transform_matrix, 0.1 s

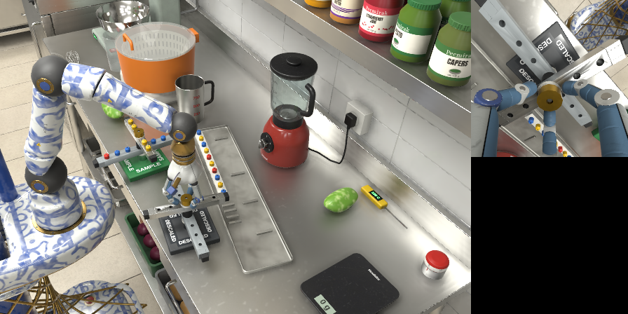R 382 -236 140, -1 0 -100, -25 97 0, 40, tips 0 -28 146, 24 14 146, -24 14 146. Base. Camera 27 -1113 1107, 38 65 -65, 87 -49 2
matrix: -0.967 -0.253 -0.007 0.382 -0.253 0.967 0.000 -0.236 0.007 0.002 -1.000 0.140; gripper: 0.040; thumb: 0.000 -0.028 0.146; index: 0.024 0.014 0.146; middle: -0.024 0.014 0.146
base: 0.000 0.000 0.000

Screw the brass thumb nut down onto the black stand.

matrix: -0.747 -0.665 -0.006 0.382 -0.665 0.747 -0.003 -0.236 0.007 0.002 -1.000 0.139; thumb: 0.000 -0.027 0.146; middle: -0.023 0.014 0.146
